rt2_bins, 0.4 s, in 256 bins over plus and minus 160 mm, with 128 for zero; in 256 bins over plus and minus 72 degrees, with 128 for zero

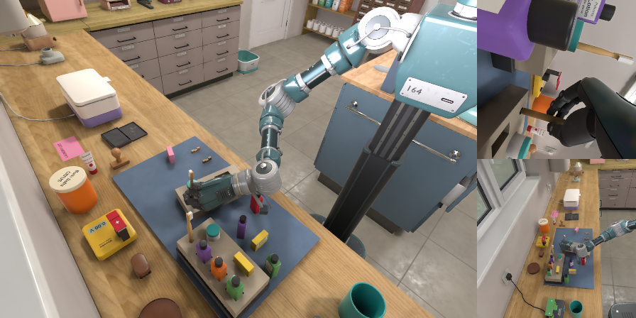R 581 -383 105, 4 -89 -44, 100 3 4, 4, tips 13 36 124, 24 57 126, 6 55 124, -10 43 56, -22 42 51. Camera 880 -25 696, -59 -41 -70, -61 79 6

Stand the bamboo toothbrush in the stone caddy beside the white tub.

0 128 128 122 128 128 128 255 128 128 128 128 128 128 128 128 128 128 128 128 128 128 128
